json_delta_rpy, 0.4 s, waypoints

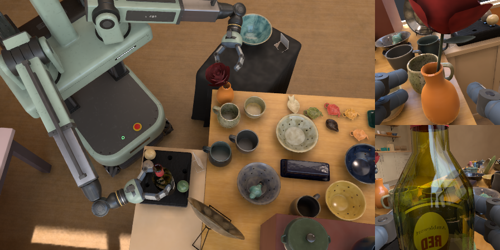R 653 -54 748, 26 97 0, 97 -26 1, 63, tips 0 -42 145, 12 38 146, -12 38 146. L 445 458 737, 59 -75 -30, -80 -55 -23, 62, tips 0 40 146, 12 -39 147, -12 -39 146. Camera 980 -137 1988, -32 22 -92, 64 77 -4

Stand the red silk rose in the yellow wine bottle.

{"right": {"position": {"x": -0.1, "y": 0.0, "z": 0.1}, "rotation": {"roll": 0.0, "pitch": 0.1, "yaw": 0.0}, "grip": 0.38, "thumb": {"thumb_x": 0.0, "thumb_y": 38.4, "thumb_z": -11.7}, "index": {"index_x": 0.0, "index_y": -34.7, "index_z": -9.1}, "middle": {"middle_x": 0.0, "middle_y": -34.7, "middle_z": -9.1}}, "left": {"position": {"x": 13.3, "y": -22.6, "z": -2.2}, "rotation": {"roll": -5.5, "pitch": -3.6, "yaw": -1.4}, "grip": 0.41, "thumb": {"thumb_x": 0.0, "thumb_y": -6.8, "thumb_z": 0.0}, "index": {"index_x": 0.0, "index_y": 6.7, "index_z": 0.0}, "middle": {"middle_x": 0.0, "middle_y": 6.7, "middle_z": 0.0}}}
